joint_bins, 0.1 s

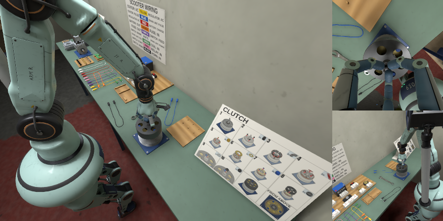R joints 17 12 131 4 31 149, 329 -104 152, 0 0 -100, -98 -18 0, 11, tips 0 -16 132, 13 1 130, -8 7 129. Torso joints 289. Base. Camera 109 -535 736, 41 55 -73, 79 -61 -2

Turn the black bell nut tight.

128 128 128 128 128 128 52 128 128 128 127 130 128 126 127 128 128 128 128 128
